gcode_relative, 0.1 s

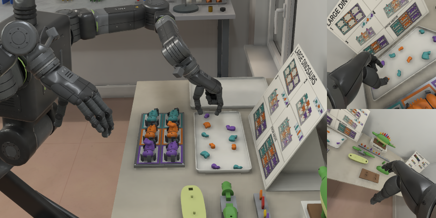R 357 -398 312, 0 0 -100, 100 0 0, 96, tips 15 -12 123, 21 106 124, 4 106 125, -13 107 122, -28 104 102. L 534 151 78, -1 -1 -100, -99 -11 1, 22, tips 15 -21 124, 15 -72 126, 6 -44 74, -10 -41 66, -22 -39 60. Base. Camera 779 -1266 827, -24 86 -46, 97 25 -4

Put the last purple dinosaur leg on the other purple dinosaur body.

T2 G91 G1 X17.5 Y6.4 Z-8.9 A0.2 B0.1 C0.9 S22.3
